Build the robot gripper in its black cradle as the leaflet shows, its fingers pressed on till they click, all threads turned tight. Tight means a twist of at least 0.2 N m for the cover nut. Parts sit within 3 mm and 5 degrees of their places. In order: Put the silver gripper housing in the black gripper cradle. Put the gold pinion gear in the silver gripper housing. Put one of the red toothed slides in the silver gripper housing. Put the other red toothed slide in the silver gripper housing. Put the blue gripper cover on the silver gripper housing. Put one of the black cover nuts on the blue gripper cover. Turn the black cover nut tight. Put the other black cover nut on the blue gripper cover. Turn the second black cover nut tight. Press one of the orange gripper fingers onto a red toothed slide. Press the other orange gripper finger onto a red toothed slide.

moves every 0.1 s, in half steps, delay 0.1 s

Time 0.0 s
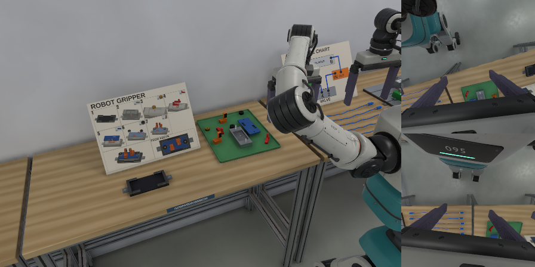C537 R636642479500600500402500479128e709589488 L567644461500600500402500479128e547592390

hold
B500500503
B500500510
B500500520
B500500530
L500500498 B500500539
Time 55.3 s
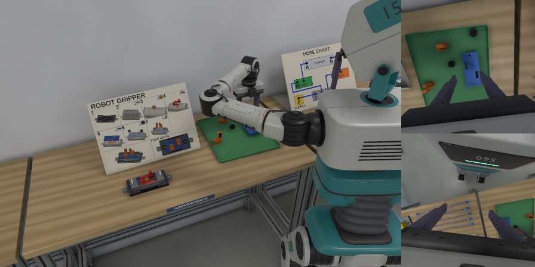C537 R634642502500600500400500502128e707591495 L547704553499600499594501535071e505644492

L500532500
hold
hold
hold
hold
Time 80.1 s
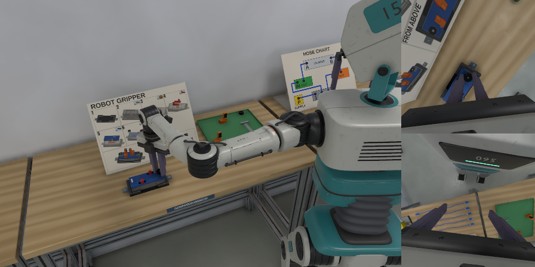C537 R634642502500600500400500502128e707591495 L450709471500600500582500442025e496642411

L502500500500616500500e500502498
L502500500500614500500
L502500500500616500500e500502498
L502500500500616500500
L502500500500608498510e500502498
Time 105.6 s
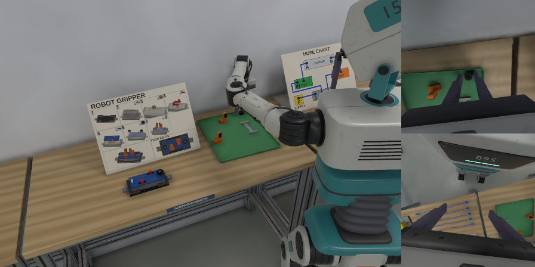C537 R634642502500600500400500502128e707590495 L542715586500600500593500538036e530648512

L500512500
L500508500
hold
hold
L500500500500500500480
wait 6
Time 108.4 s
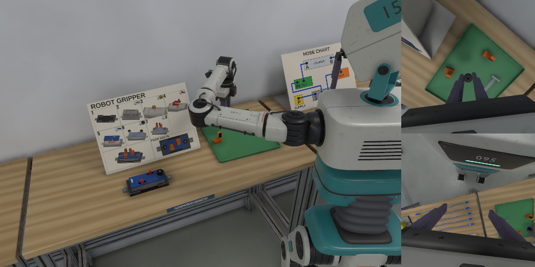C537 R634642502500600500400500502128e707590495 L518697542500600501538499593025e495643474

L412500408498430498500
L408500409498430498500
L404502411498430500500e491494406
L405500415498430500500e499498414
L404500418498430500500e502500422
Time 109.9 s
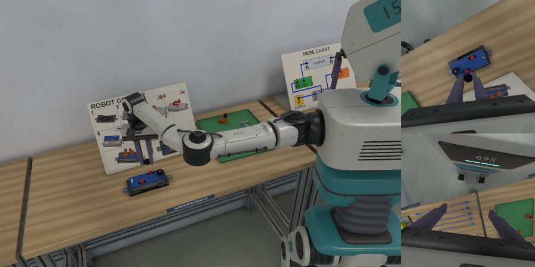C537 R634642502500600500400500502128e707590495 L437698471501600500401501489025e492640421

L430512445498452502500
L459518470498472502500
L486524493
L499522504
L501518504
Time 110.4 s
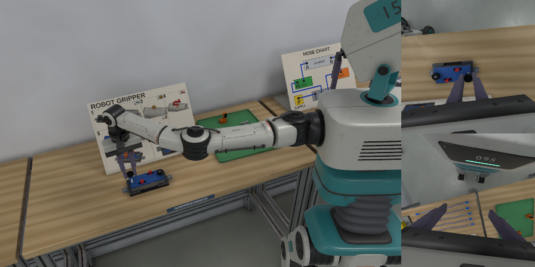C537 R634642502500600500400500502128e707590495 L424702461500600500409500459025e491640427

hold
hold
L500500500
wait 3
L500504500
L502510498
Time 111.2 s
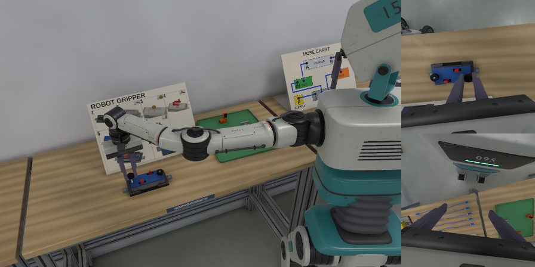C537 R634642502500600500400500502128e707590495 L424704461500600500409500459025e491640426

L502512500
L500510500
L500510500
L500510500
L500510500
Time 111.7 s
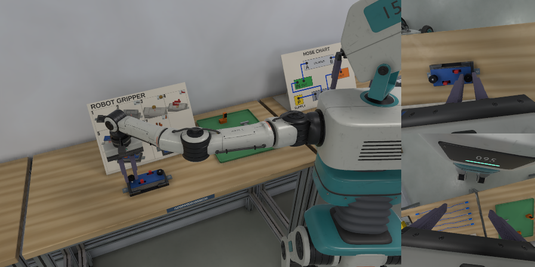C537 R634642502500600500400500502128e707590495 L425707461500600500409500459025e491640426

L500510500e502508498
L500506500e502510498
hold
hold
L498502500500550500500
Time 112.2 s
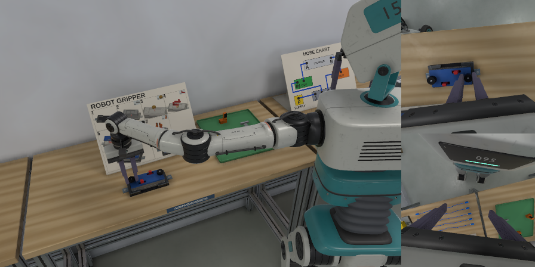C537 R634642502500600500400500502128e707590495 L425709461500600500409500459025e491642426

L498502500500600500500
L498502500500614500500
L498502500500614500500e500502500
L498502502500616500500
L498502502500616500500
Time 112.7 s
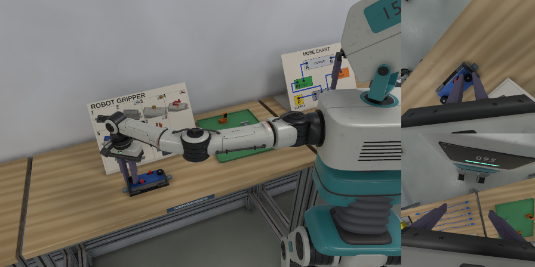C537 R634642502500600500400500502128e707590495 L424709461500600500413500549025e491641427

L498502502500616500500e500504500
L498502502500616500500
L498502502500616500500
L498502502500616500500
L500502502500616500500e500506498
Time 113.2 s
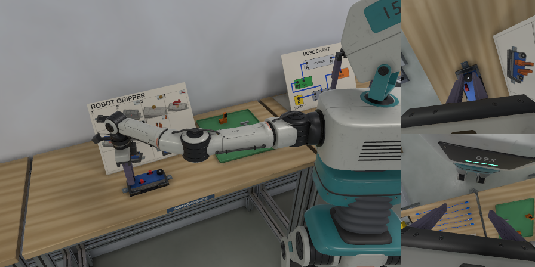C537 R634642502500600500400500502128e707590495 L424709461500600500495500600025e491641427

L500502502500616500500
L500502502500616500500
L500502502500616500500
L500502502500616500500e500504498
L502502502500616500500
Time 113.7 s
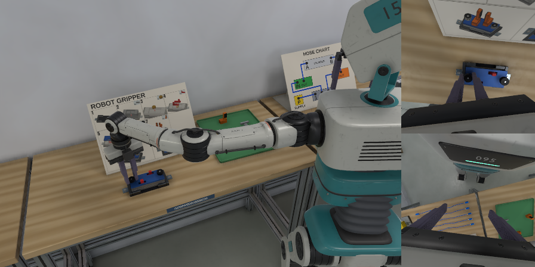C537 R634642502500600500400500502128e707590495 L424709462500600500593500537025e491642427

L502502502500616500500
L502502502500616500500
L502502500500616500500e503504493
L502502500500616500500
L502502500500616500500
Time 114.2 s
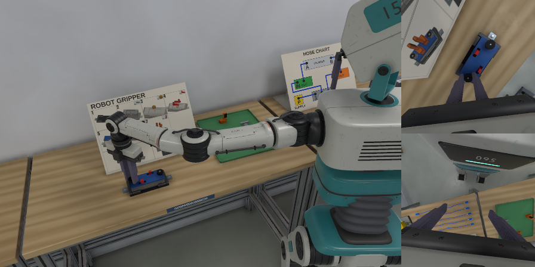C537 R634642502500600500400500502128e707590495 L425709462500600500581500441025e491642426

L502502500500616500500e501500496
L500502500500616500500
L500502500500608500510
L500502500500566500506
L500502500500522500500
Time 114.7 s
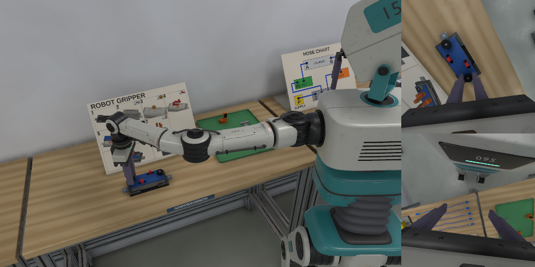C537 R634642502500600500400500502128e707590495 L425709461500600500485500401025e491641426

hold
hold
hold
hold
hold
hold
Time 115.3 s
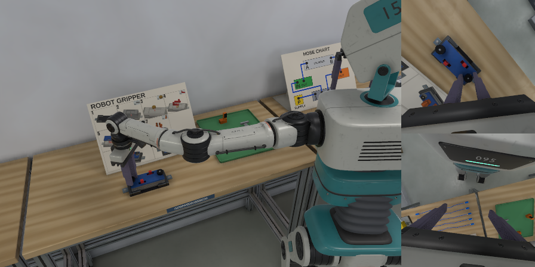C537 R634642502500600500400500502128e707590495 L425709461500600500476500403031e491641426

L500500500500450500500e500508498
L500500500500400500500
L500500500500386500500
L500500500500384500500
L500500500502384500500e500502498
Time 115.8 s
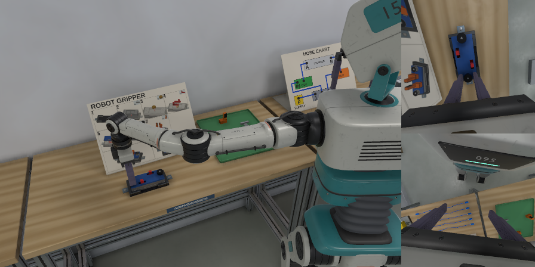C537 R634642502500600500400500502128e707590495 L425709461500600499555500416031e491641426

L500500502502384500500
L500500500500384500500e498504500
L500500500500384500500
L500500500500384500500
L500500500500386500500
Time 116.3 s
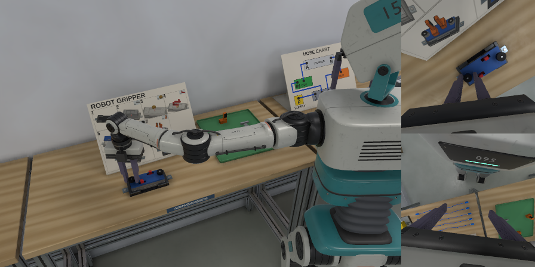C537 R634642502500600500400500502128e707590495 L425709461500600500600500502031e491642426

L500500500500386500500e498504500
L498500500500384500500
L498500500500384500500
L500500500500384500500e502500498
L500500500500384500500
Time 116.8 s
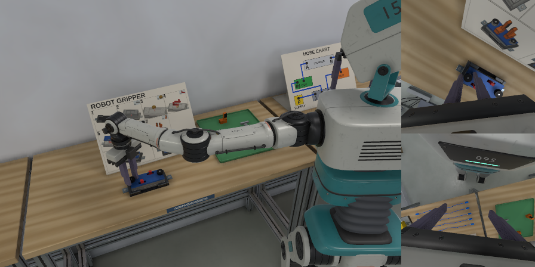C537 R634642502500600500400500502128e707590495 L424709461500600500542500591031e491641426

L500500500500384500500
L500500500500384500500e501504496
L500500500500384500500
L500500500500386500500
L500500500500386500500
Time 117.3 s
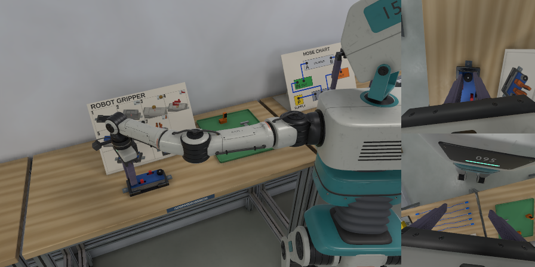C537 R634642502500600500400500502128e707590495 L424709461500600500437500577031e491642426

L500500500500384500500e498504500
L498500500500384500500
L500500502500384500500
L500500500500392500485
L500500500500434500500
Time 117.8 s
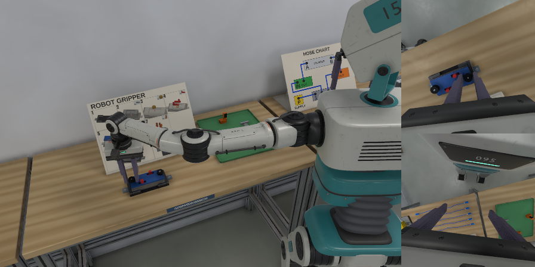C537 R634642502500600500400500502128e707590495 L424709462500600500403500478031e491641426

L500500500500478500500
hold
hold
hold
L500500500500550500500e498506500
L500500500500600500500
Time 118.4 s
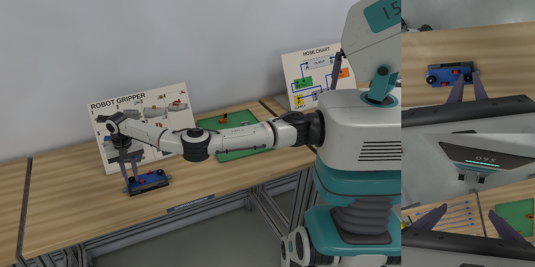C537 R634642502500600500400500502128e707590495 L424709461500600500403500474025e491641426

L500500500500614500500
L500500500500616500500e496502503
L500500500500616500500
L500500500500616500500
L500500500500616500500e500502500
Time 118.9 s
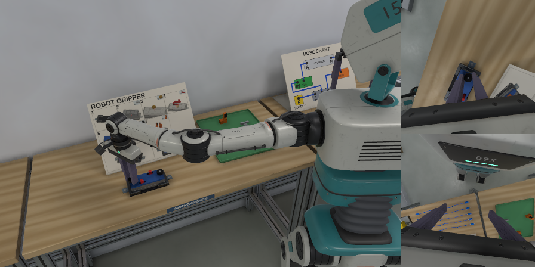C537 R634642502500600500400500502128e707590495 L424709461500600500434500575025e491641426

L500500500500616500500
L500500500500616500500
L500500500500616500500e500504500
L500500500500616500500
L500500500500616502500
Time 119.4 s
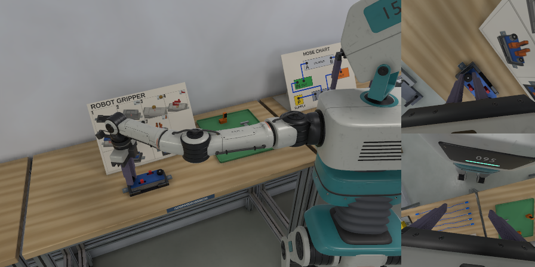C537 R634642502500600500400500502128e707590495 L424709461500600500529500596025e491642426

L500500500500616502500
L500500500500616500500e500504500
L500500502498616500500
L500500502498614500500
L500500502500616500500e500502500
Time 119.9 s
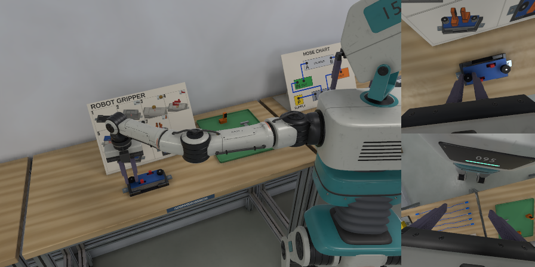C537 R634642502500600500400500502128e707590495 L424709461500600500599500516025e491642426

L500500500500616500500
L500500500500616500500
L500500502500616500500e500504498
L500500502500616500500
L500500502500616500500
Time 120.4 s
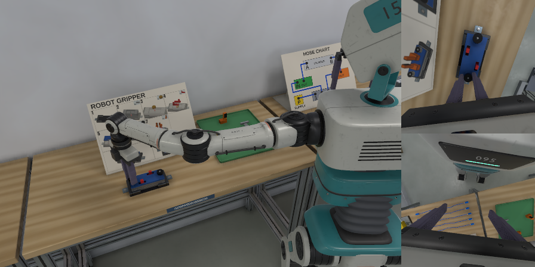C537 R634642502500600500400500502128e707590495 L424709461500600500557500418025e491642426

L500500500500616500500
L500500500500608500510e500504498
L500500500500566500506
hold
L500500502500502500500
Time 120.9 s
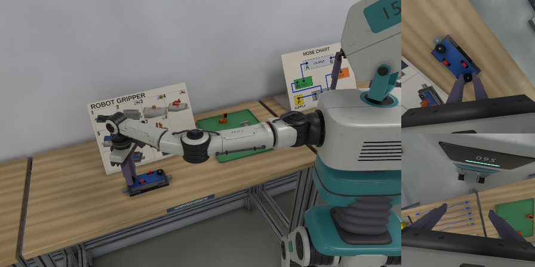C537 R634642502500600500400500502128e707590495 L424709461500600500476500403025e491642426

hold
hold
L500500498
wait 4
L500500500500450500500
L500500500500400500500
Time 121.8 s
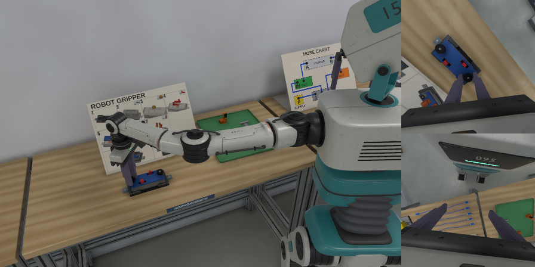C537 R634642502500600500400500502128e707590495 L424709462500600500481500402031e491642426

L500500500500386500500e500504498
L500500500502386500500
L500500500502384500500
L500500500500384500500
L500500500500384500500e500502498
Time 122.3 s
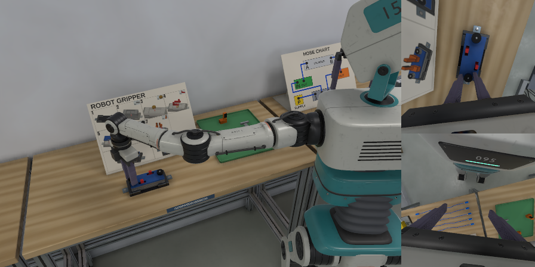C537 R634642502500600500400500502128e707590495 L424709461500600500579500439031e491641426

L500500502500384500500
L500500500500384500500
L500500500500386500500e498502500
L500500500500386500500
L500500500500384500500
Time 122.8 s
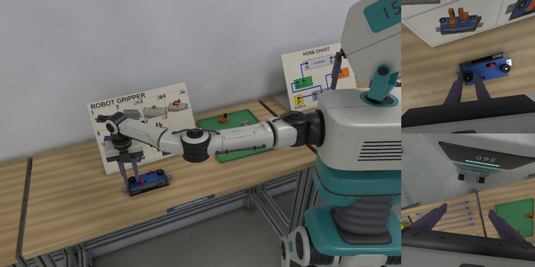C537 R634642502500600500400500502128e707590495 L424709461500600500594500534031e491642426

L500500500500384500500
L500500500500384500500e500506498
L500500500500384500500
L500500500500384500500
L500500498500384500500
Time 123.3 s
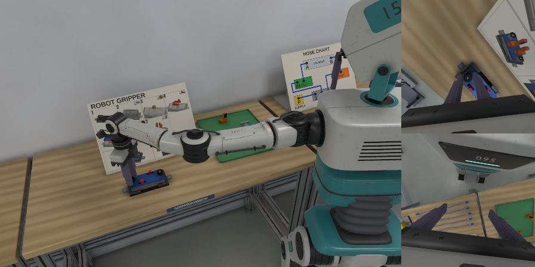C537 R634642502500600500400500502128e707590495 L425709462500600500510500600031e491642426

L500500500500384500500e500502498
L500500500500384500500
L500500502500386500500
L500500500500386500500e498502500
L500500500500384500500
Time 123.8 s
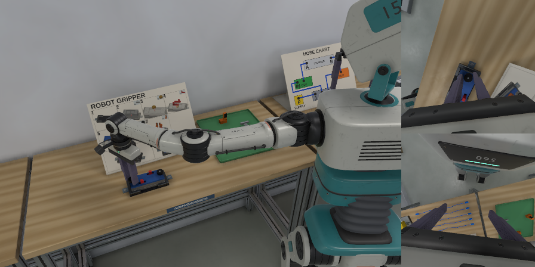C537 R634642502500600500400500502128e707590495 L424709461500600500415500552031e491641426

L500500500500384500500
L500500500500392500485
L500500500500434500500e498506500
L500500500500478500500
hold
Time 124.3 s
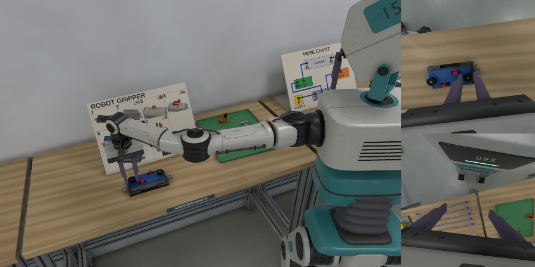C537 R634642502500600500400500502128e707590495 L424709461499600500408499461031e491642426

hold
hold
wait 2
L500500500500550500500
L500500500500600500500
L500500500500614500500
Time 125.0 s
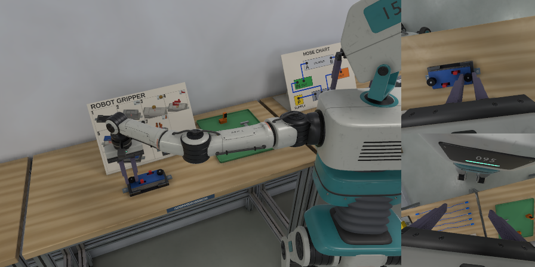C537 R634642502500600500400500502128e707590495 L424709462500600500401500485025e491641426

L500500500500616500500e498500502
L500500500498616500500
L500500500498616500500e500504500
L500500500500616500500
L498500500500616500500
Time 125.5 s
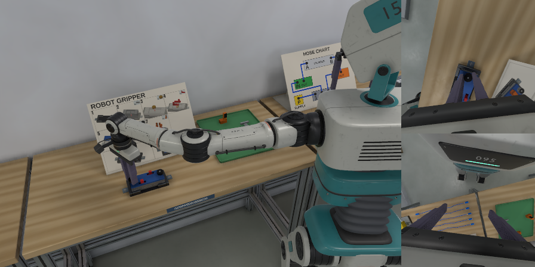C537 R634642502500600500400500502128e707590495 L425709462500600500434500576025e491642426

L498500500500616500500
L498500500500616500500e500504500
L498500500500616500500
L498500500500614502500
L498500502500614502500e501502496
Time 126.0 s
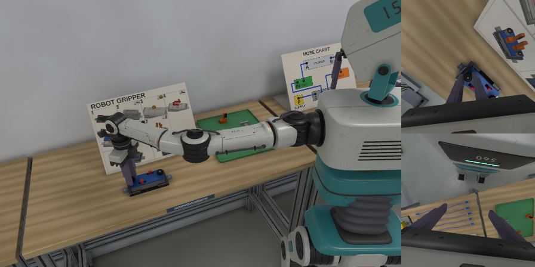C537 R634642502500600500400500502128e707590495 L425709461500600500540500592025e491642426

L498500502500616500500
L498500502500616500500
L500500502500616500500e500504498
L500500502500616500500
L500500502500616500500
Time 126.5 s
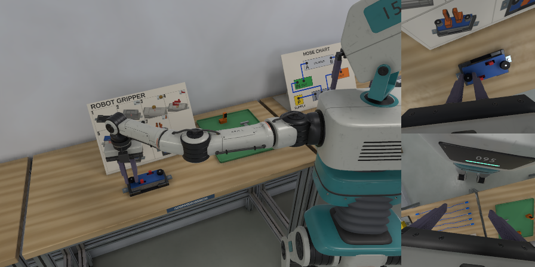C537 R634642502500600500400500502128e707590495 L424709461500600500600500505025e491642426

L500500502500616500500
L500500502500616500500e500504498
L500500502500616500500
L500500502500616500500
L500500502500616500500
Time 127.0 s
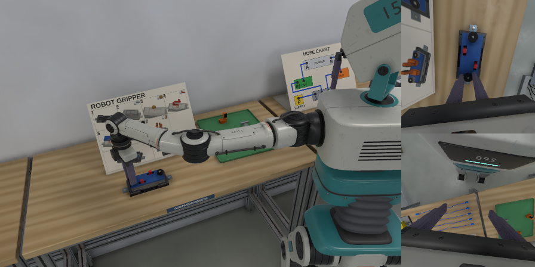C537 R634642502500600500400500502128e707590495 L424710461500600500548500412025e491642426

L500500502500608500510e501506496
L500500502500566500506
L500500500500522500500
hold
hold
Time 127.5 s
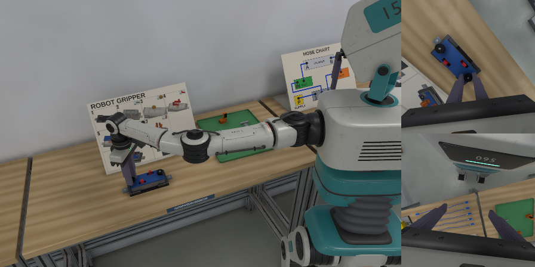C537 R634642502500600500400500502128e707590495 L424710462500600500476500403034e491642426

hold
hold
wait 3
L502500500
hold
hold
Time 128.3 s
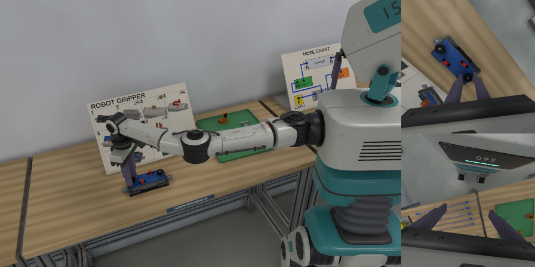C537 R634642502500600500400500502128e707590495 L425710461500600500476500403031e491642426

hold
L500500500500452500500
L500500500500402500500
L500500500500386500500
L500500500502384500500e498504498
L500500500502384500500
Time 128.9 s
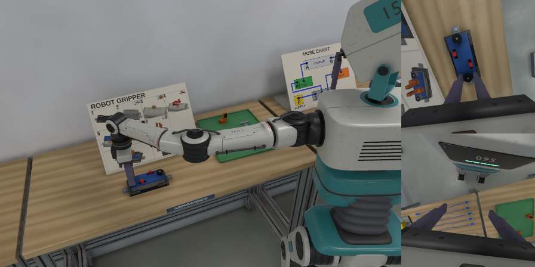C537 R634642502500600500400500502128e707590495 L425710461500600499534499406031e491641426

L500500498500384500500
L500500500500384500500
L500500502500384500500e500506498
L498500500500384500500
L498500500500384500500
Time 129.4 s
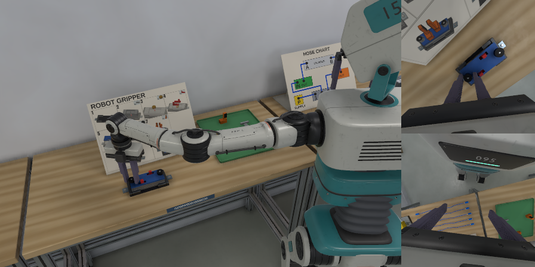C537 R634642502500600500400500502128e707590495 L425710461500600500600500491031e491642426

L500500500500384500500
L500500500500384500500e502502498
L500500500500384500500
L500500500500386500500
L500500500500386500500e500502498
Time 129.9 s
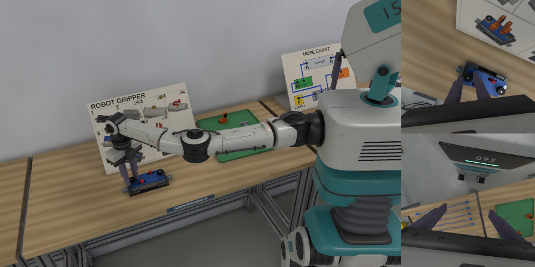C537 R634642502500600500400500502128e707590495 L424710461500600500552500586031e491642426

L500500500500384500500
L500500500500384500500
L500500500500384500500
L500500500500384500500e500504498
L500500500500384500500
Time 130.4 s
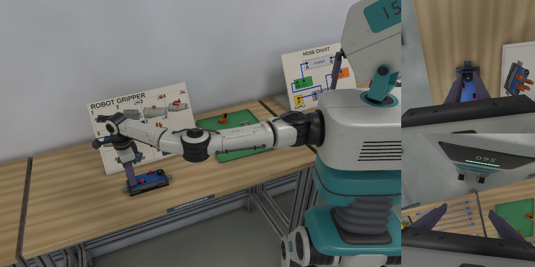C537 R634642502500600500400500502128e707590495 L424710461500600500437500577031e491642426

L500500500500384500500
L500500500500384500500
L500500500500386500500e498504500
L500500500500394500485
L500500500500434500500
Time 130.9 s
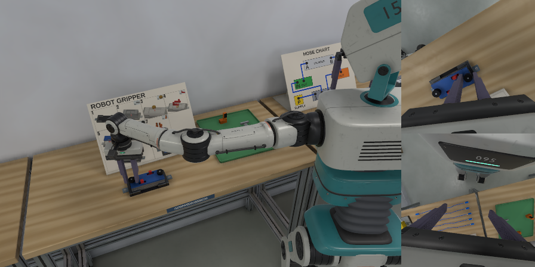C537 R634642502500600500400500502128e707590495 L424710461500600500401500488031e491641426

L500500500500478500500
hold
L500500500
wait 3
L500500500500550500500
L500500500500598500500
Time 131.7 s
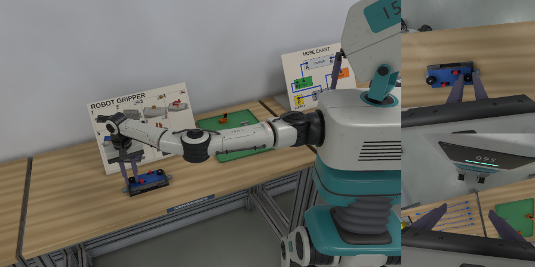C537 R634642502500600500400500502128e707590495 L424710461500600500409500460025e491641426

L500500500500614500500e498506500
L500500500500616500500
L500500500500616500500
L502500500500616500500
L502500500500616500500e500502498
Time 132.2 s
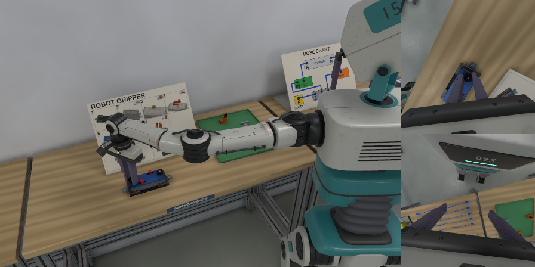C537 R634642502500600500400500502128e707590495 L424710461500600500419500559025e491641426

L500500500500616500500
L500500500500616500500
L500500500500616500500e500504500
L500500500500616502500
L500500500500614502500
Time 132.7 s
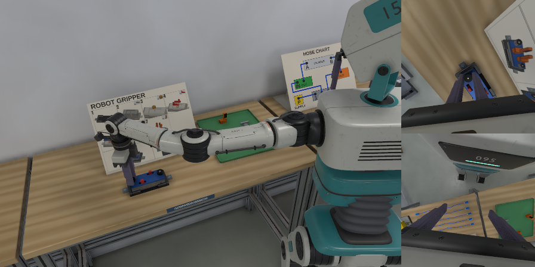C537 R634642502500600500400500502128e707590495 L424710461500600500529500596025e491642426

L500500500500614500500
L500500500498616500500e500504500
L500500500500616500500
L500500500500616500500
L500500500500616500500
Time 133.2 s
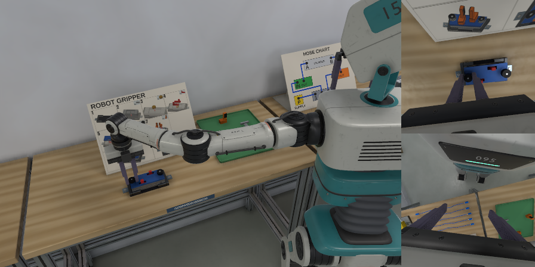C537 R634642502500600500400500502128e707590495 L425710461500600500599500516025e491641426

L500500500500616500500e500506498
L500500500500616500500
L498500500500616500500
L498500500500616500500
L500500500500616502500e499504496
